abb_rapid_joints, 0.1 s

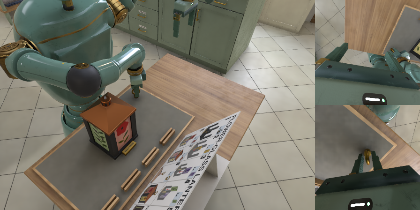R joints 113 -1 -105 108 -110 87 -145, 361 65 39, 1 0 -100, -72 69 0, 25. L joints 163 52 -128 107 164 -115 82, 446 293 284, 0 0 -100, 0 -100 0, 110. Torso joints 225. Base. Camera 837 -471 743, -37 56 -74, 82 57 2
T_ROB_R: MoveAbsJ [113.4,-1.0,-104.9,107.7,-110.1,86.5,-145.0], vmax, fine, tool0;
T_ROB_R: g_MoveTo 24.5;
T_ROB_L: MoveAbsJ [163.2,52.1,-127.8,106.6,163.7,-115.4,82.2], vmax, fine, tool0;
T_ROB_L: g_MoveTo 110.0;
Set_torso [224.9];
Set_base [0.0,0.0,0.0];

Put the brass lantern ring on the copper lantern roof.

T_ROB_R: MoveAbsJ [113.5,-0.9,-104.8,107.9,-110.0,86.6,-144.9], vmax, fine, tool0;
T_ROB_R: g_MoveTo 5.1;
Set_base [0.1,0.1,0.0];
